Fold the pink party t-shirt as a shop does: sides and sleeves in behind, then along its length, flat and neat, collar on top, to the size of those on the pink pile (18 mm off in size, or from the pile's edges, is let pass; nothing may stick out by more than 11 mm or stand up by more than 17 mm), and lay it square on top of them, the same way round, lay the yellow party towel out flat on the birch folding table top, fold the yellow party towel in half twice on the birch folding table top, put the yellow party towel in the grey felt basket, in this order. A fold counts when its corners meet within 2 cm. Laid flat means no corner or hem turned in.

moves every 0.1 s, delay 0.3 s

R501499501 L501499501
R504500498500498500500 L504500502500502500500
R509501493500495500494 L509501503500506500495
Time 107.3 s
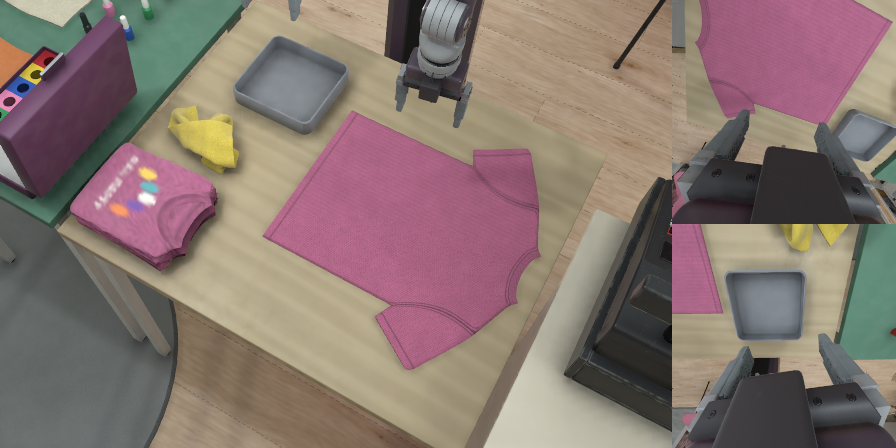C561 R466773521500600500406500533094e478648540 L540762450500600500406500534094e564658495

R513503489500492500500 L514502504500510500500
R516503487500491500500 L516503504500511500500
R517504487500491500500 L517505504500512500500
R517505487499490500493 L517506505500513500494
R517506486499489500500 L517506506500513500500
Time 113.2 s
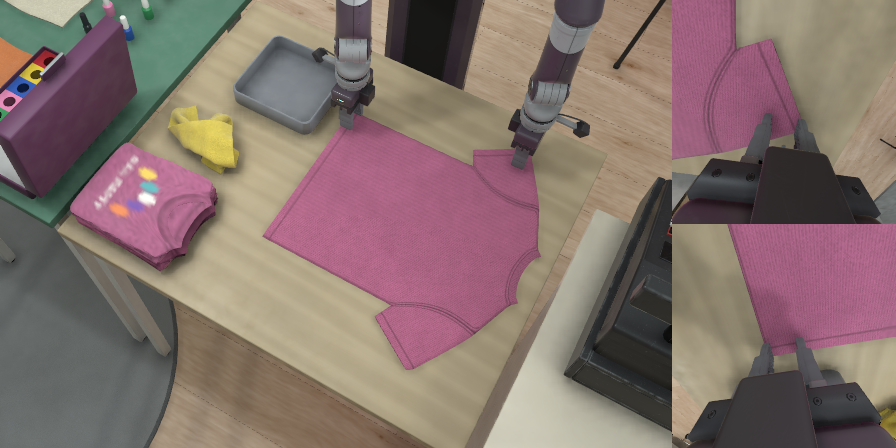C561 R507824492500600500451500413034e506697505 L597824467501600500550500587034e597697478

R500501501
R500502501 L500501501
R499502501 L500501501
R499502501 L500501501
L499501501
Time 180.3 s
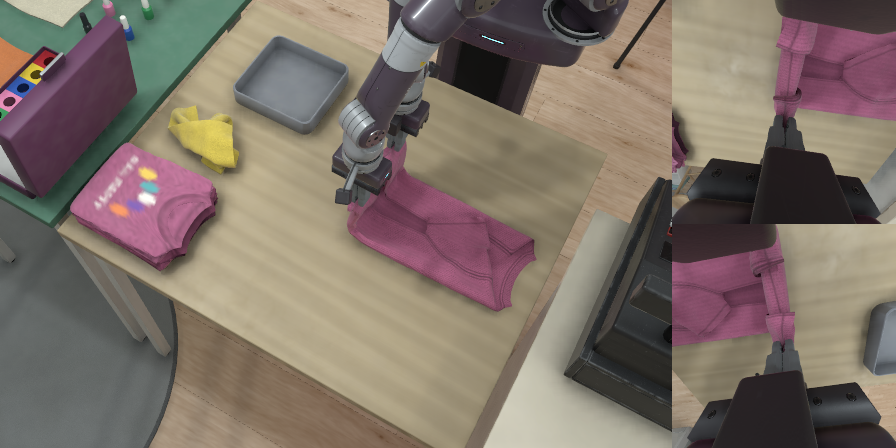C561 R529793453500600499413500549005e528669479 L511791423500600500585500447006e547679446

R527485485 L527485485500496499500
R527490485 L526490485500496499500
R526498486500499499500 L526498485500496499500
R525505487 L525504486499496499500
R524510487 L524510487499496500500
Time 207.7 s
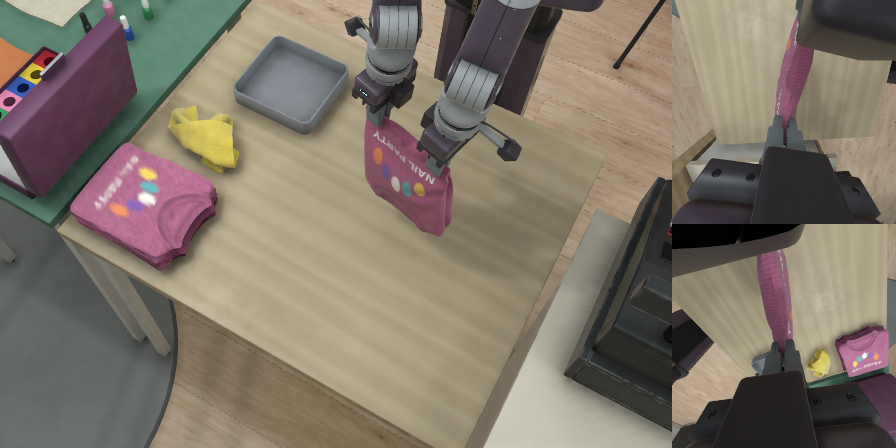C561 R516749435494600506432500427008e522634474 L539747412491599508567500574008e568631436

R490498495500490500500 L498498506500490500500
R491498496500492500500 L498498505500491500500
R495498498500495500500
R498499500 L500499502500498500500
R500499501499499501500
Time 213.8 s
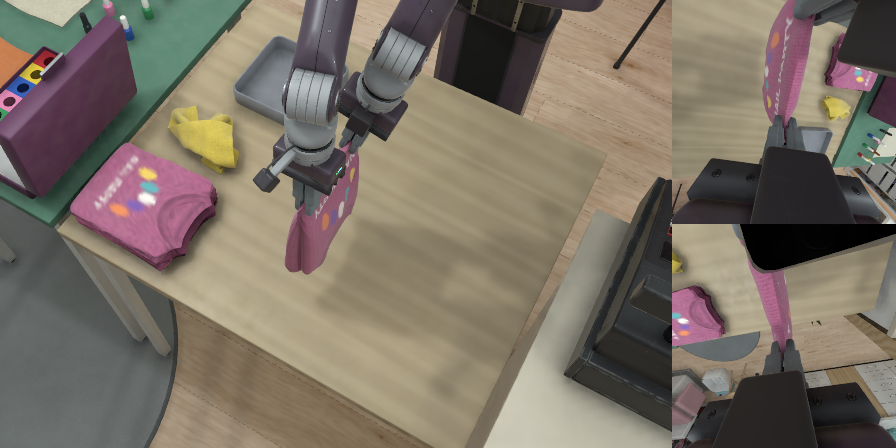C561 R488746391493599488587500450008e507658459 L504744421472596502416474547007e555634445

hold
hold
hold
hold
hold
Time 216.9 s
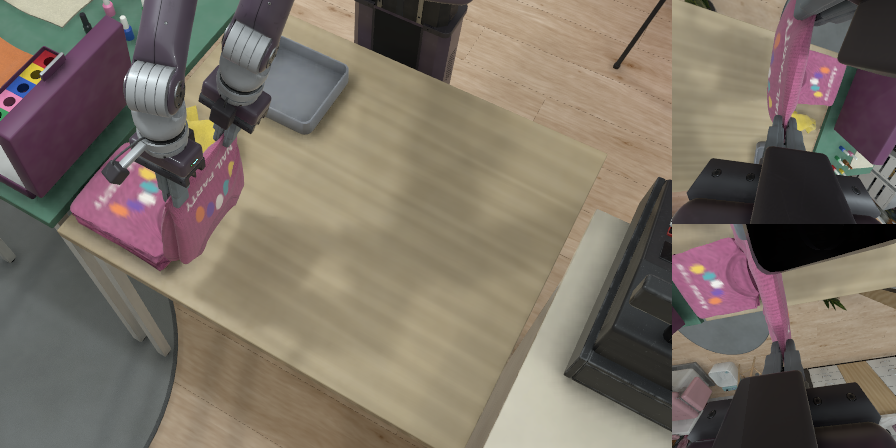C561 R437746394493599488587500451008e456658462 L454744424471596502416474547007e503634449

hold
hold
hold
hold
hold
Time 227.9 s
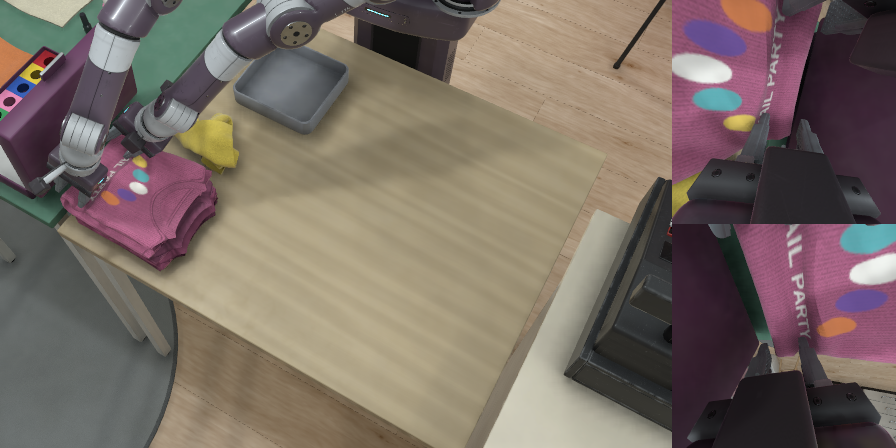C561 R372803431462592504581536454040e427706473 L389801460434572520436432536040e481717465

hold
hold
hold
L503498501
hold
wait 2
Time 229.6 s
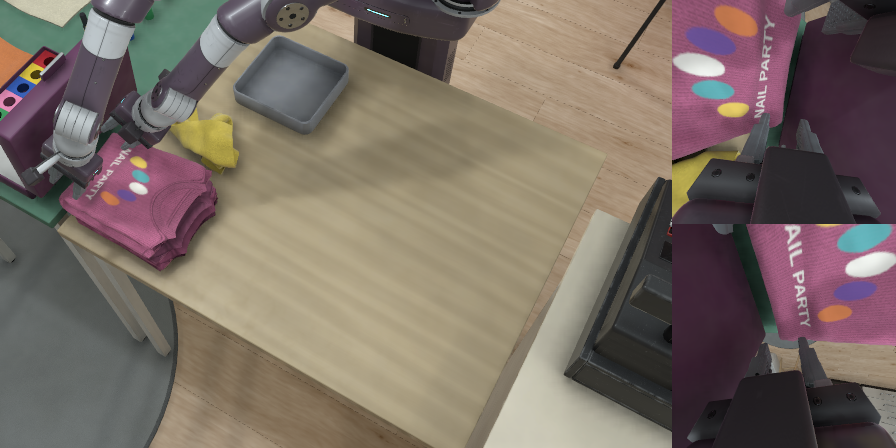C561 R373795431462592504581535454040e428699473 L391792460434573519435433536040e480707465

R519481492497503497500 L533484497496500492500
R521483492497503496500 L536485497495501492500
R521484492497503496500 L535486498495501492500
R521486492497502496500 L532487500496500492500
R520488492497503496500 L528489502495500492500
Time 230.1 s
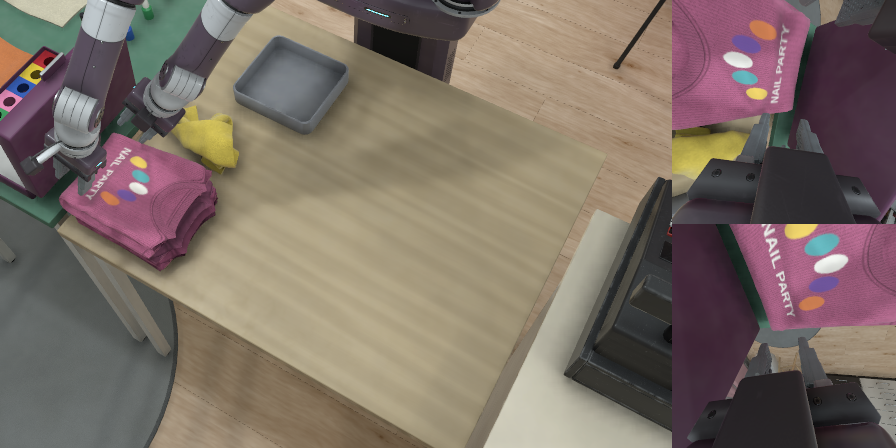C561 R380786427467594500580528448040e430689472 L403784458443581514428443540040e482689465

R519491494497505495500 L525491503494500492500
R518493494497506495500 L523493504494500492500
R517493495496506495500 L521493505494500492500
R517493495496505495500 L519494507494499492500
R516495495496505495500 L518495508494499492500
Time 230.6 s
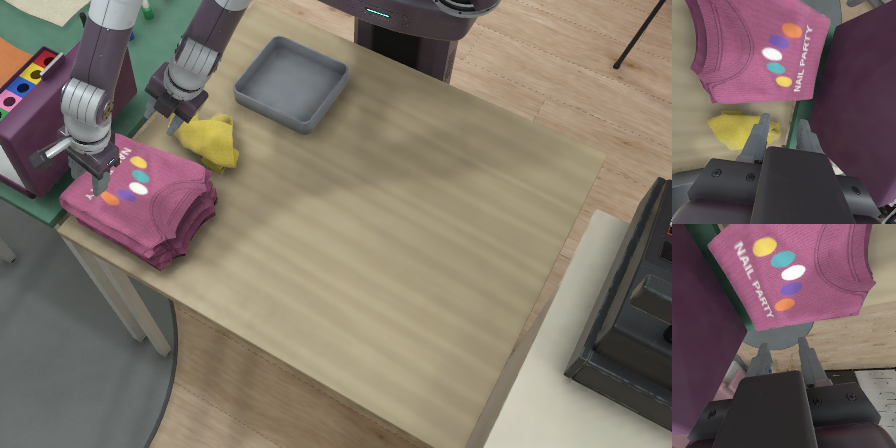C561 R389780423474597497578519441040e434682472 L417779458455589506422457545040e485674467

R516496496497504496500 L517496508495500493500
R515497496497504496500 L515496507495500494500
R514497496497504496500 L513497508496499495500
R511498497498503497500 L510497507496499496500
R507498498499502498500 L506498504
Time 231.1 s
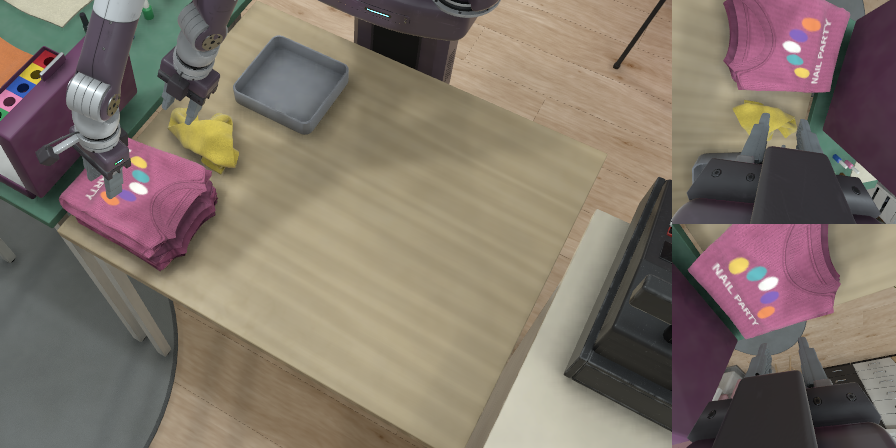C561 R397778420481598493574509433040e436678472 L426776461467594497417472548040e485666472

L503498502499500498500
L502499500500500499500
hold
hold
R505504498500499500495 L502504494500500499495
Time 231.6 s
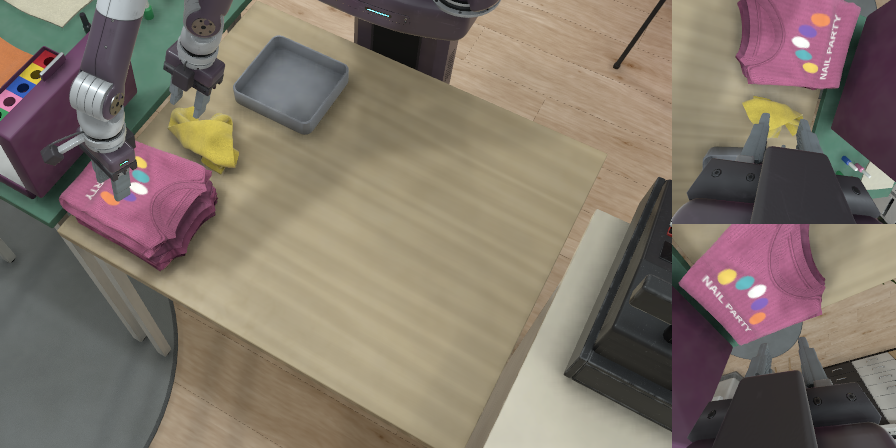C561 R400778419485598491571504430040e437677472 L429775464472596492415479548040e485663475

R508509494500498500489 L502510488500500498489
R510512491500498500500 L502514483500500497500
R510512490500498499500 L502514483499500497500
R507507494 L501508489
L501502497
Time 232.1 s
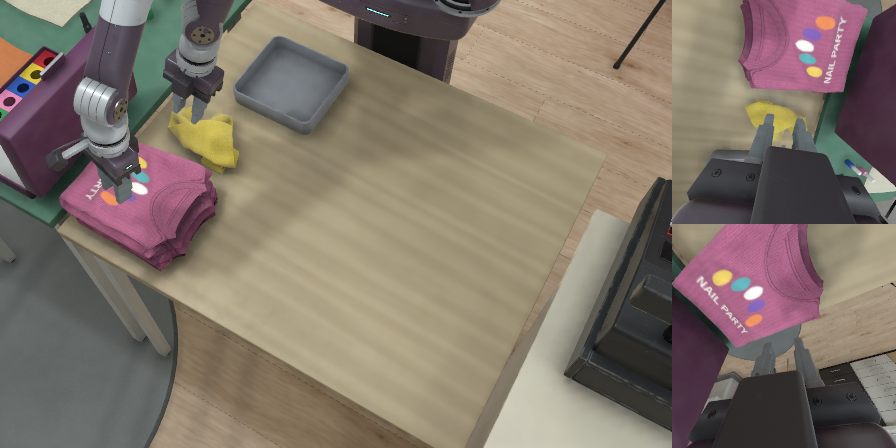C561 R402780417485599491572504431029e437679471 L429778460474596492415481548029e484666474

R502499502 L502499501500500500500
L502499501
hold
R503502498500499500492 L501503496500500499492
R506509494500498500500 L501510490500500498500
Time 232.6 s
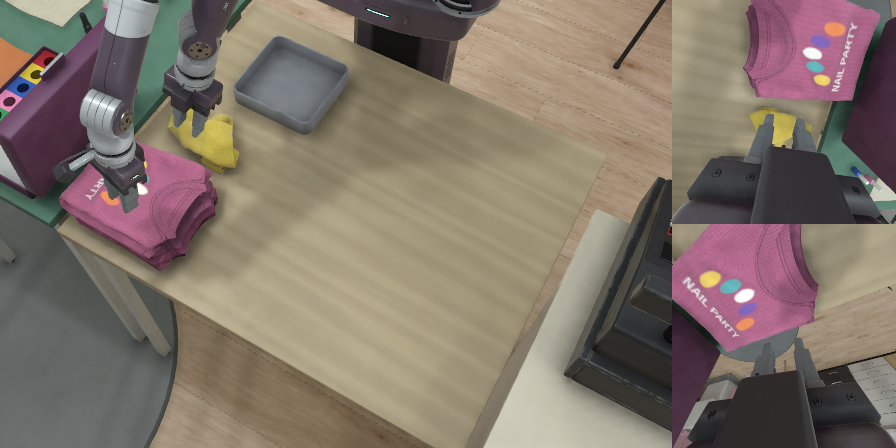C561 R404783415486599491573504432029e438682469 L429781456476597492414483548029e483670471

R508511493500497500500 L502512488500500498500
R505506496 L502507492
hold
L501499501499500500500
R503500501500500500492 L501500500499500499492
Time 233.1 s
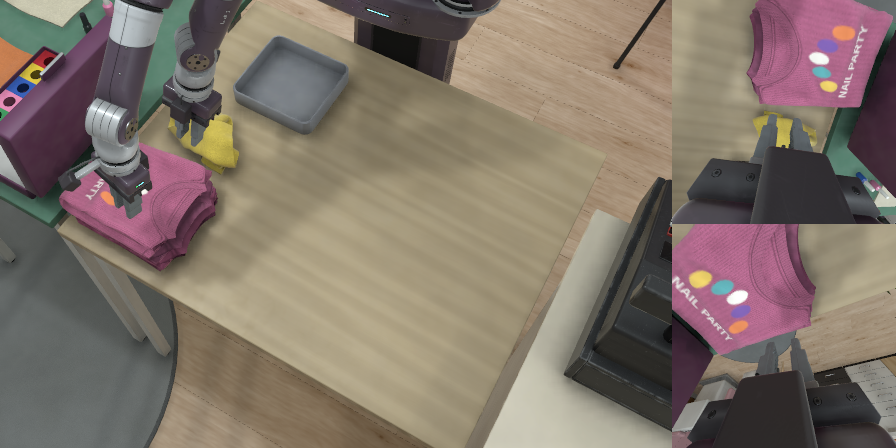C561 R406787413487599491575504434021e439686468 L429785452479597492414485548021e482673469

R505507497500499499500 L501508495500500498500
R507513494500498499500 L502514490500501497500
R505510496 L501510492
R504503498
R504501500500499500496 L499499500499500500496
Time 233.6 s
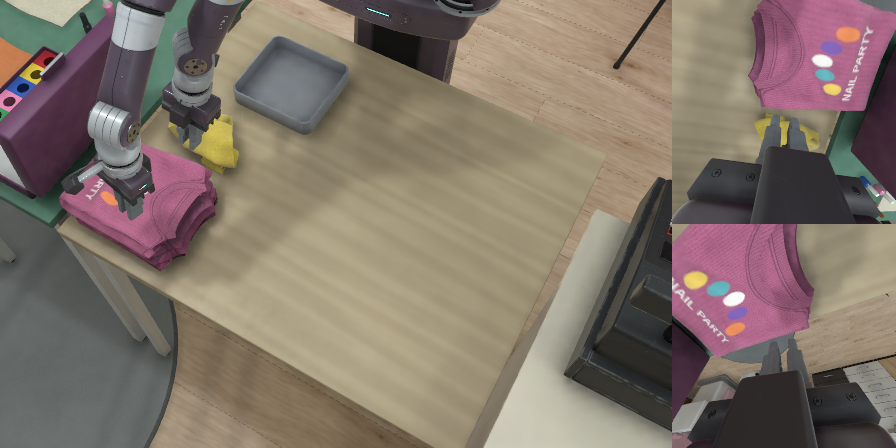C561 R407789413488599490576503435013e439687467 L429788451481598492414488549013e481676468

R506508499 L499506498500500499500
R507516497 L498514496500500498500
R501499500500500500500 L501499500500500500500
R501499500
hold
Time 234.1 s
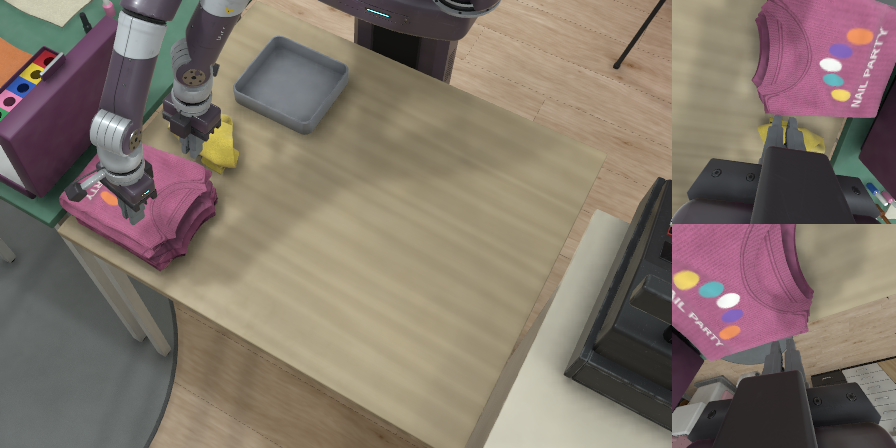C561 R407791412488599490577503436009e439691467 L430791449484598491413490549009e481680466

hold
hold
L508499500
L516500499
L519501498
L516502499501500501500
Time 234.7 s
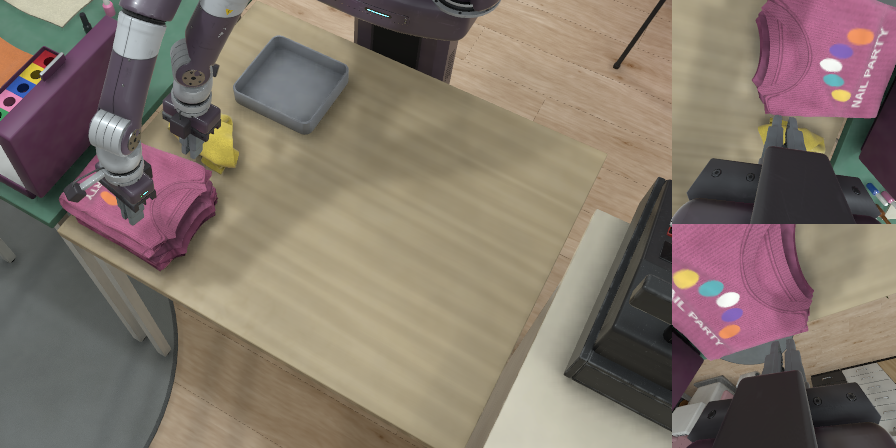C561 R407791412488599491577503436009e439691467 L430791449484598491413490549009e481680466

L508503500503500504500
L501504501506500508500
L499504501507500510500
L497504498507500511500
L497505497506500510500
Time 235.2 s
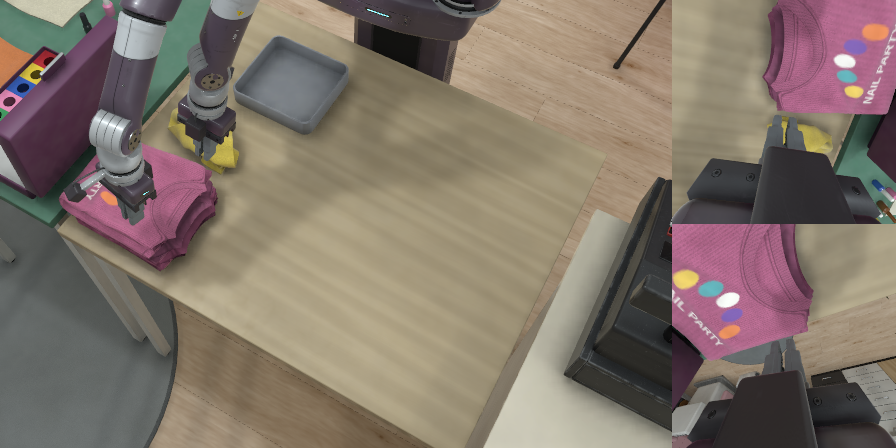C561 R407791412488599491577503436009e439691467 L436792448481598493414487549009e482677464

L496506498507501511500
L494507498508501512500
L492507496508500513492
L491507495507500513500
L492506496506501510500
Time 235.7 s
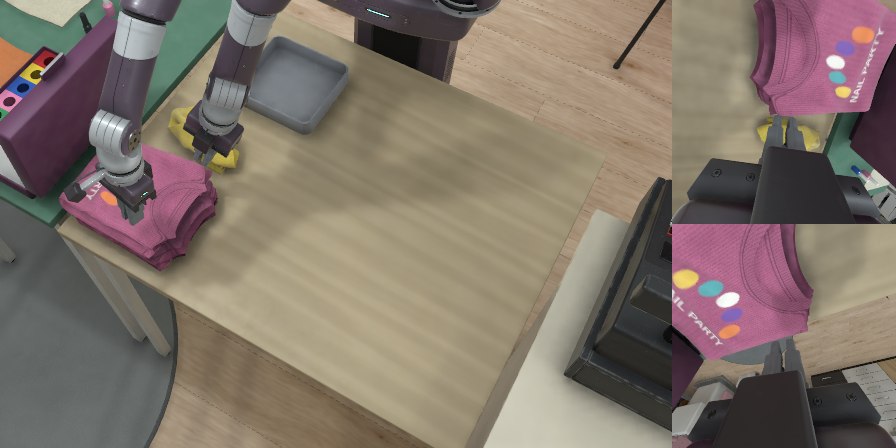C561 R407792412488599491577503436009e439691467 L434795448464593505418466546009e487681459

L496503498503500506500
R501499501
L501499501500500501500
hold
hold
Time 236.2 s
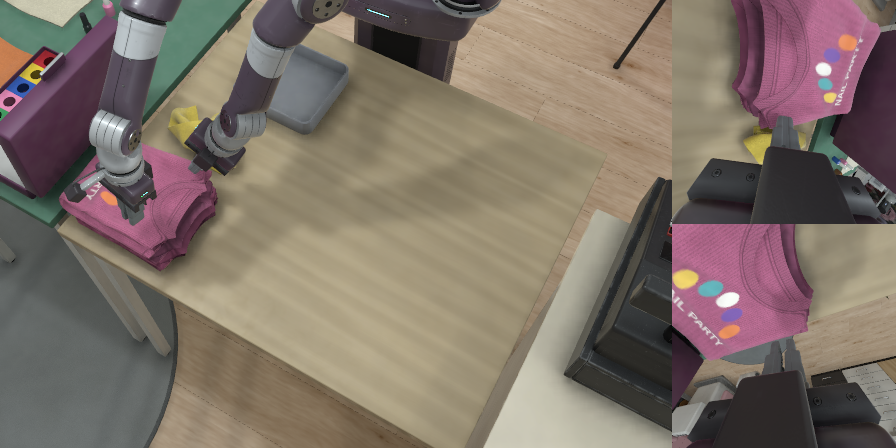C561 R407792412488599491577503436009e439691467 L430799445449584515426448542000e492691454

hold
hold
hold
L501500501
hold
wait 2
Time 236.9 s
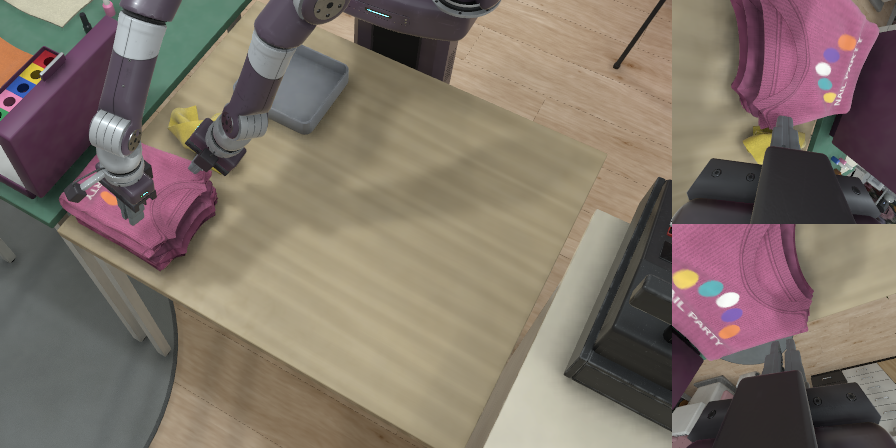C561 R407792412488599491577503436009e439691467 L430799445448584515426447542000e493692454

R502503500 L501501501
R503507500 L500502501
R503511499 L499503501
R503512499500500500503 L499504500
R503514499500500500503 L500505501501500500500
R503514499499499500496 L500505501
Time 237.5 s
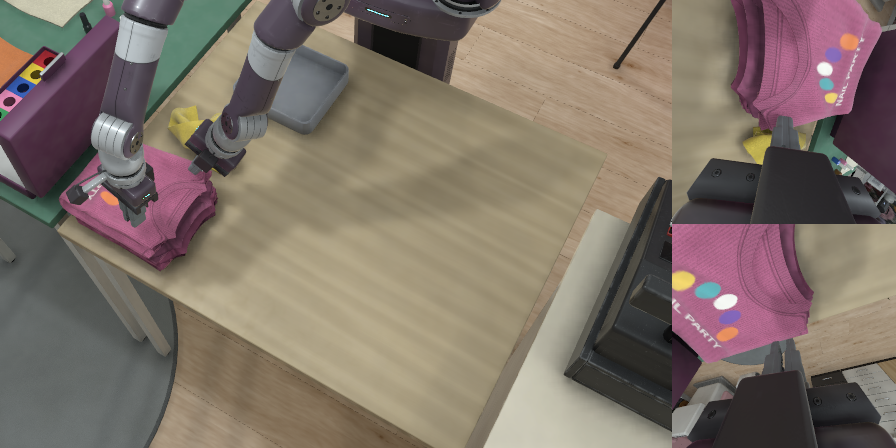C561 R407794411488599491577503436009e439692466 L429800446448584515426447542000e492693454

R504514499 L499504501500500500500
R504514498 L499505501
R504514499 L499504501
R503513499500500501495 L500504501
R503511499 L500504501
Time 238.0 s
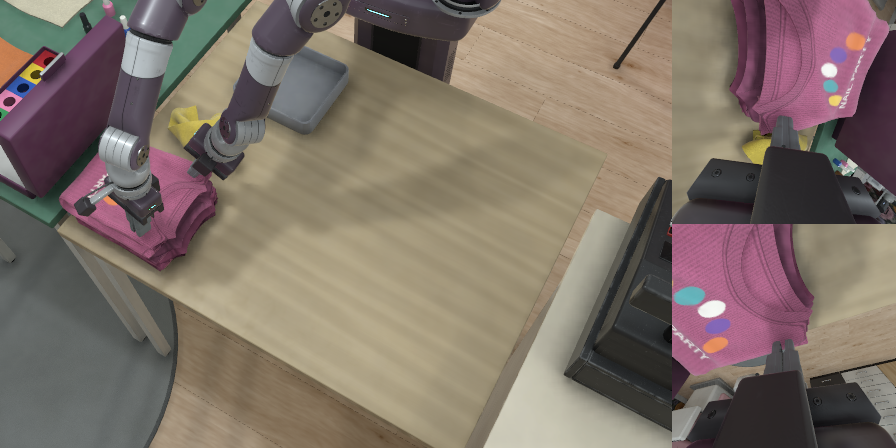C561 R409802411489599490577502436005e439700465 L428803446448584516426447542000e491696454

R503509499 L500503500
hold
L501500501
R501499501
hold
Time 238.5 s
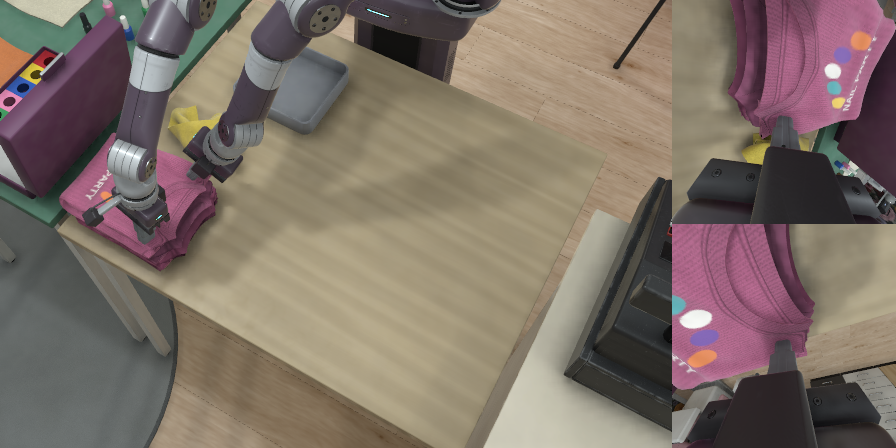C561 R410808410488599491577503436000e440707465 L428806446448584515426447542000e491698454

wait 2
R502499500 L502499499
R502499499 L503499498
R503499498 L503499498
R503499497 L504500497
R503499497 L504500496
R503499497500500499500 L504500496
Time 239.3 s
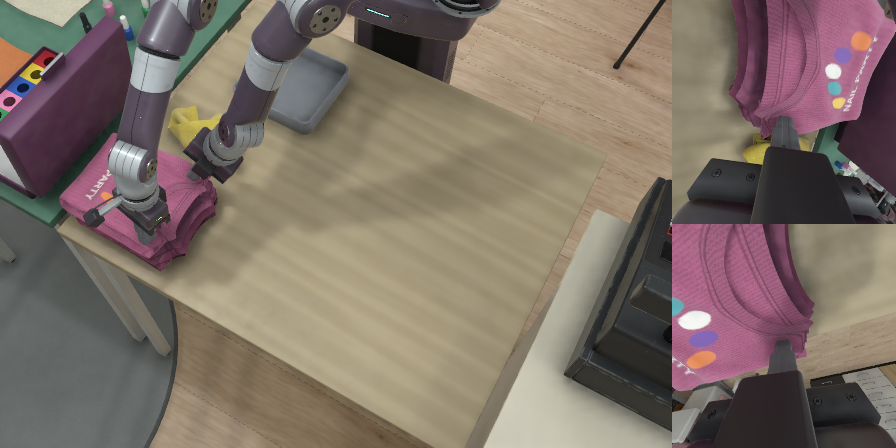C561 R410808409488599490577503436000e440708465 L428806445448584515426447542000e491698454

R503499497 L504499497
R502499497 L504499497
R502499497 L503499497
R503499497 L503499497
R503499498 L503499497
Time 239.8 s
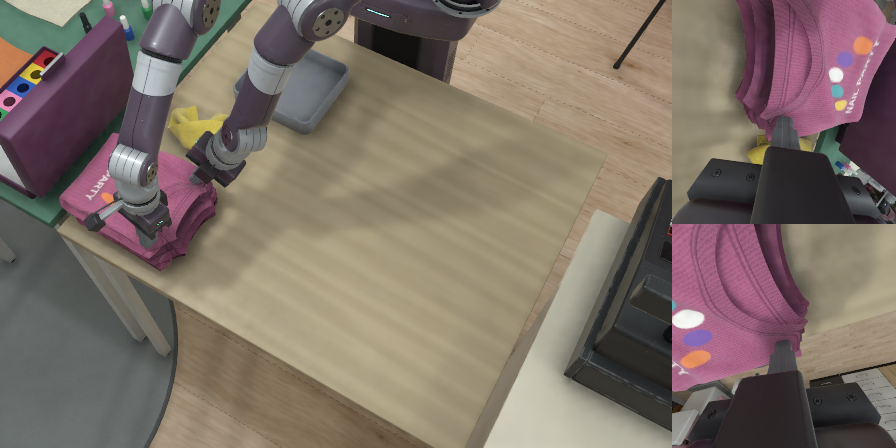C561 R411808408489599491577503436000e441711465 L429806443448584515426447542000e492699453

R502499499 L503499498
L503500499
hold
hold
hold
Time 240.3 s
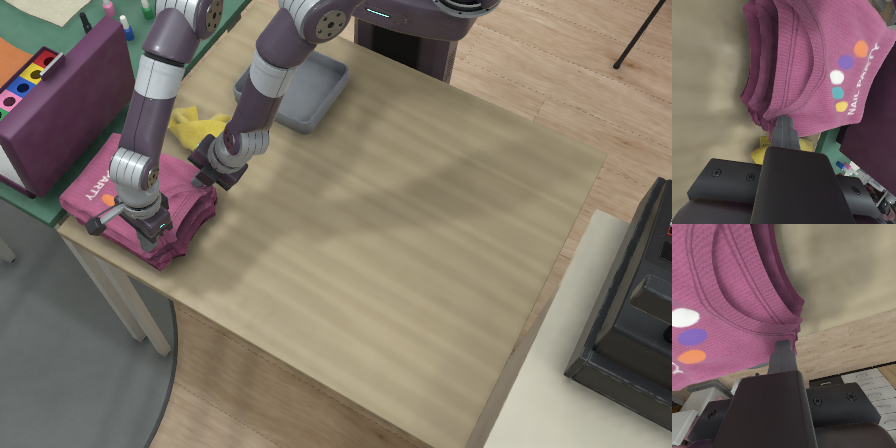C561 R411809406489599491577503436000e442713464 L430806442448584515426447542000e492699451

R502494501 L501494501
R502488501 L501488501
R501483501 L501484501
R501481502 L501482501
R500479505500499500500 L500481501
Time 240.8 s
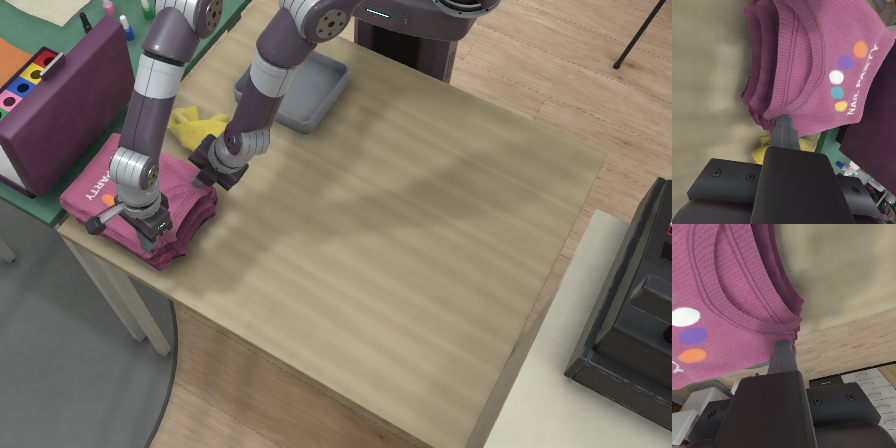C561 R411807406489599490577502436000e442712464 L430805441448584515426447542000e493698451

R499477509 L499480502
R497476516 L498480503
R496476522 L496480504
R495475528 L495480505
R494476530 L495482506
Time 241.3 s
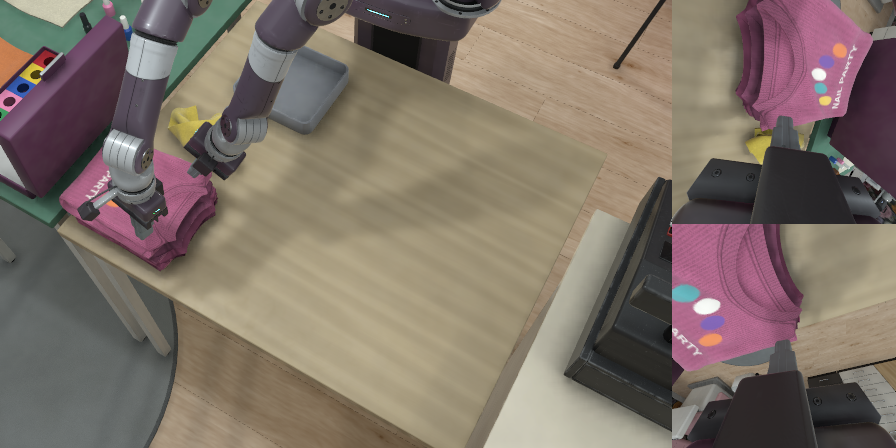C561 R411797408489599490578502437000e441700464 L430796442448584515426447542000e493690452

R493479529 L495484506
R494483526 L495487505
R497489517 L498492503
R500495507
hold
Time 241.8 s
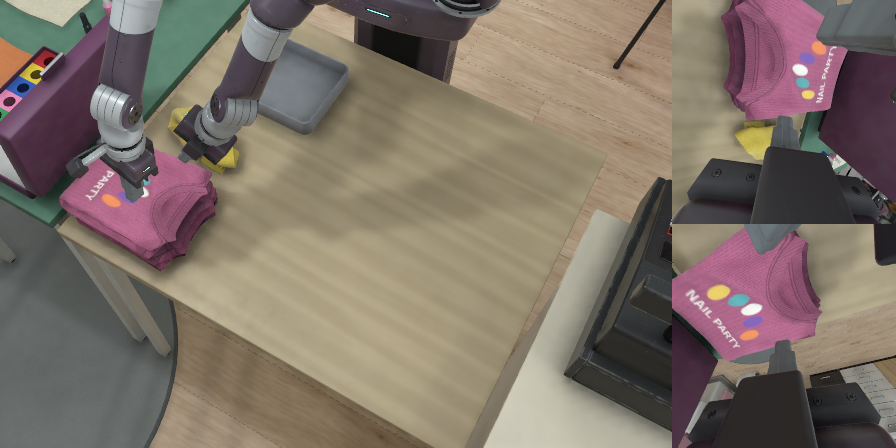C561 R407786421489599489578502437000e438680470 L427787444448584515426447542000e493682454

R501499500500500501500
hold
hold
R502505494 L501504502
R503511488 L501510502
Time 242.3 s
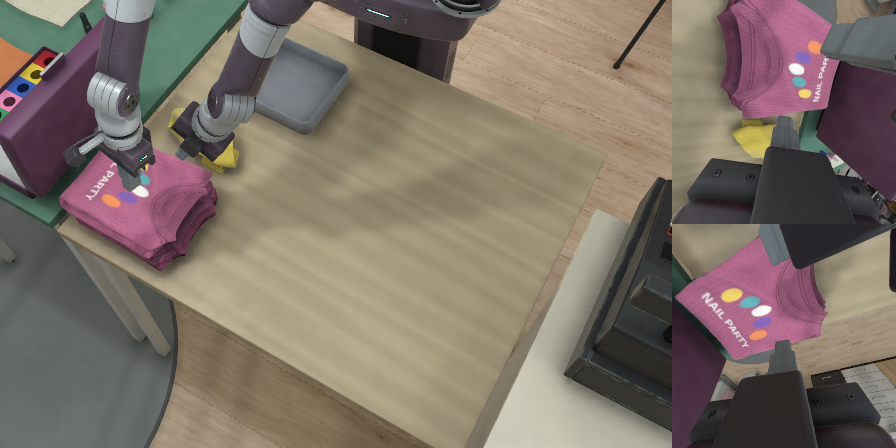C561 R406784424489599490578503437000e438676473 L426785444448584515426447542000e492680455

R504516484 L501514501
R504518482500500500500 L501515501
R505519483 L502516502
R504520485500501500500 L502517502
R504519488 L501517502
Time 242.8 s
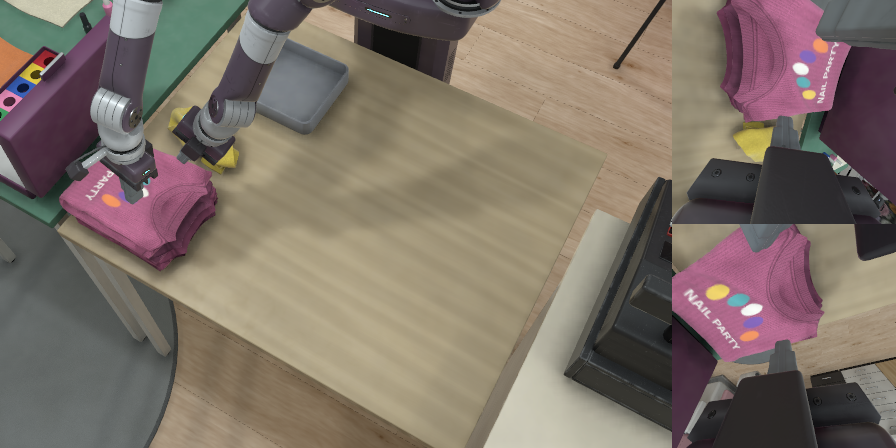C561 R407790419489599490578503437000e438682470 L426790445448584516426447542000e492684455

R503519491 L501517501
R502518494 L501515500
R501518498 L502514500
R501516500 L502512501
R501513501 L501511501
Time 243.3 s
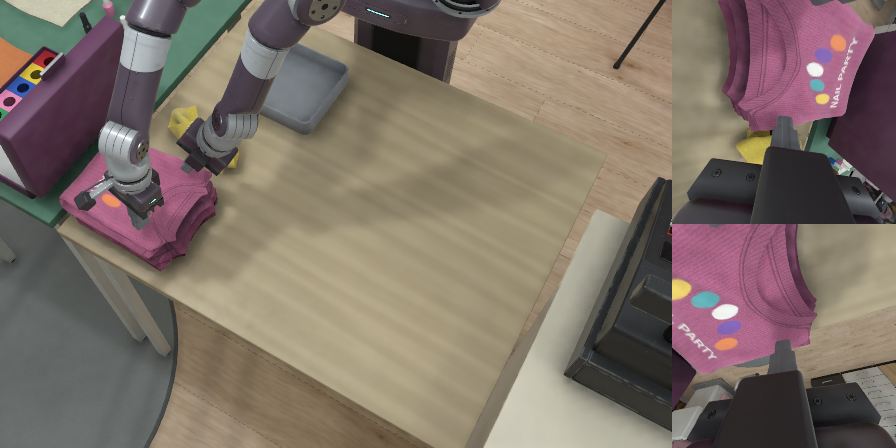C561 R409800412489599491577503436000e439696466 L426799445448584516426447542000e491692454

R501510501 L501509501
R501509501 L501507501
R501505500
L502501500
hold
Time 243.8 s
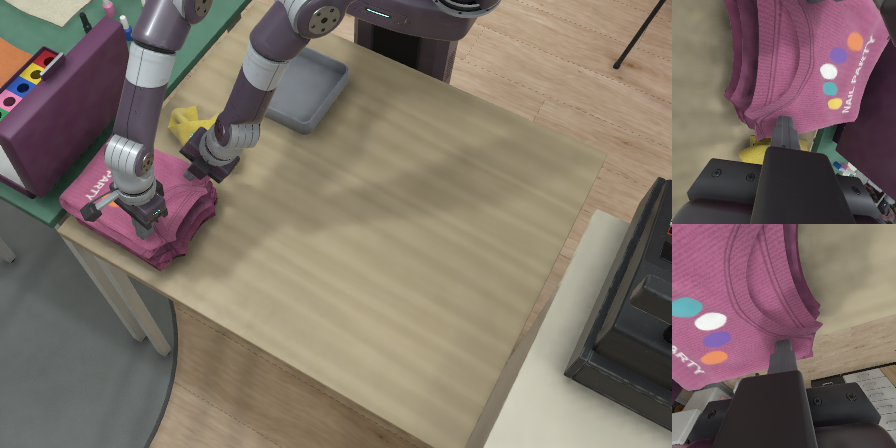C561 R409808412489599491577503436000e439705466 L426806445448584516426447542000e491699454

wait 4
R501499500
hold
hold
R502500499
R502500498 L502500499
R502499498 L502500497
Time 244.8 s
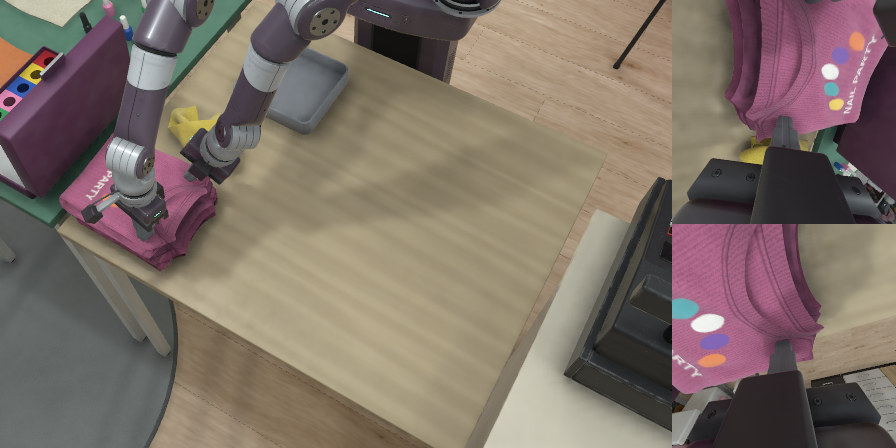C561 R409809412489599491577503436000e439707466 L426806445448584516426447542000e491700454

R502499498 L503501497
R503500498 L503500497
R503500498 L503500497
R503499498 L503500497
R503499498 L502500497
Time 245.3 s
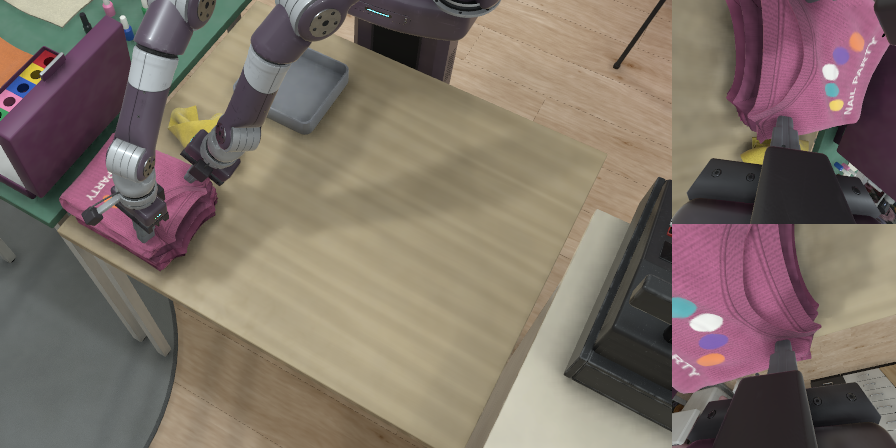C561 R409809411489599491577503436000e440708465 L427806444448584516426447542000e491700454

R503499498 L502500497
R502499498 L502500497
hold
L502500500
hold
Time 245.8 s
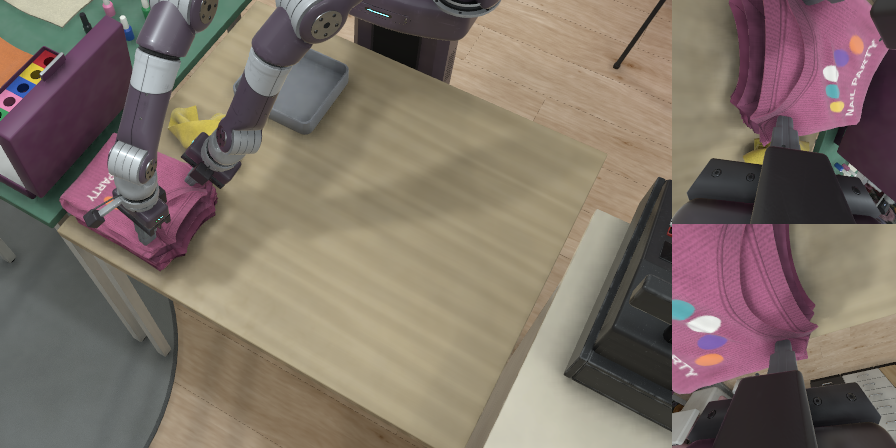C561 R410809410489599491577503436000e440709465 L427806443448584516426447542000e491700453

hold
R502496500 L502495500
R502492500 L502491500
R501487501 L501488500
R501484502 L501486501
R499482505 L503485503
R497481508500500501500 L505486505
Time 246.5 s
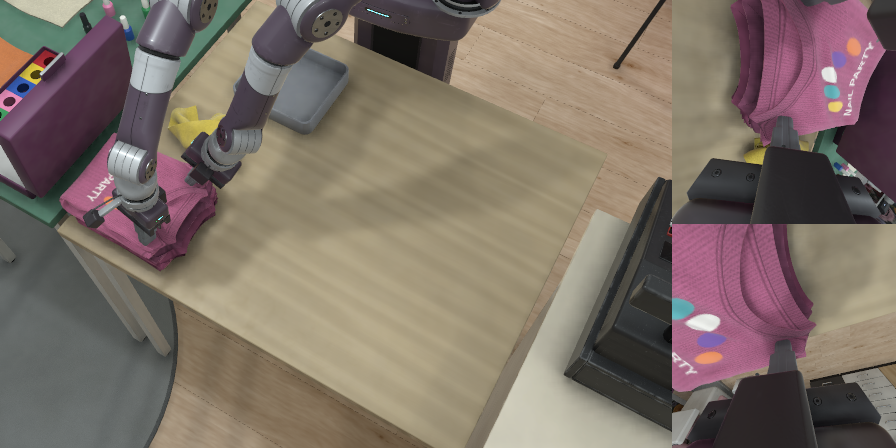C561 R410808409489599491577503436000e441708465 L427805442448584515426447542000e491699452

R494479513499500502500 L508487508
R491478518499500502500 L511487510
R488478523500500502500 L514488512
R487479525 L515490513
R488481524500500502500 L514492513
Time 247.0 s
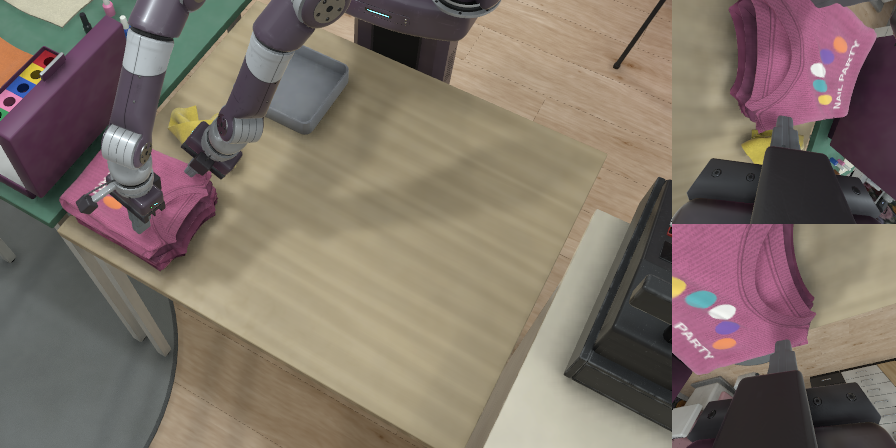C561 R408799412487599489577503436000e440696466 L429798444448584515426447542000e493691454

R489484521 L512494512
R493490514 L509496508
hold
R501499501
hold
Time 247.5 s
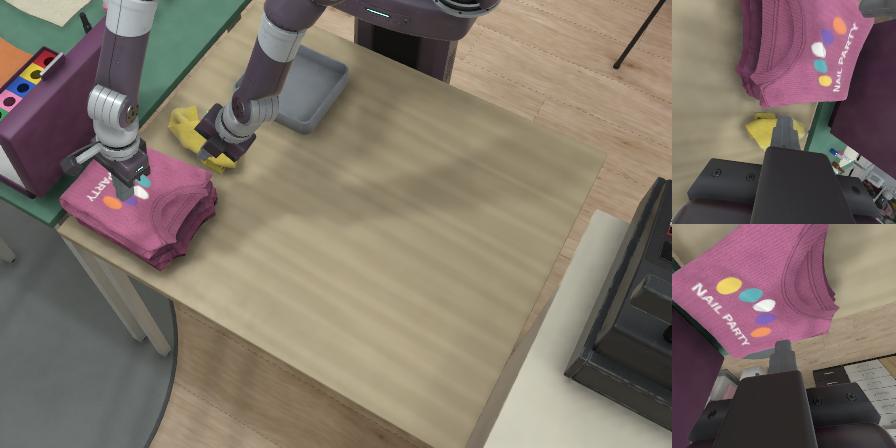C561 R402789423484598488577505437000e436681472 L435793450448584515426447542000e497685457

R502499498 L501500501
R503500490499499501500 L501502503
R504502481498499501500 L501504504
R505504474497499501500 L501506505500501499500
R506506470497499501500 L501507505
